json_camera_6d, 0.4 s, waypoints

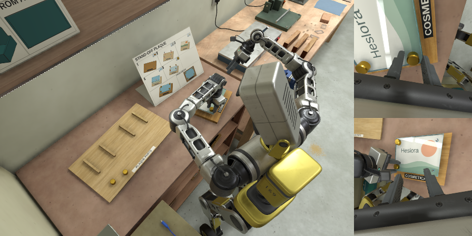R 277 -257 1198, -53 67 52, 14 -53 84, 43. L 191 -53 1234, 0 58 81, 61 64 -46, 35. Base. Camera 1030, 0 -58 -81
{"right": {"position": [0.277, -0.257, 1.198], "rotation": [-0.836, -0.517, -0.185, 0.143, -0.530, 0.836], "gripper": 0.043}, "left": {"position": [0.191, -0.053, 1.234], "rotation": [0.792, -0.497, 0.355, 0.611, 0.642, -0.464], "gripper": 0.035}, "base": [0.000, 0.000, 0.000]}

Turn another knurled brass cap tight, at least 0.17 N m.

{"right": {"position": [0.277, -0.257, 1.198], "rotation": [-0.836, -0.517, -0.184, 0.144, -0.530, 0.835], "gripper": 0.043}, "left": {"position": [0.191, -0.053, 1.234], "rotation": [0.924, -0.311, 0.221, 0.381, 0.750, -0.541], "gripper": 0.023}, "base": [0.000, 0.000, 0.000]}
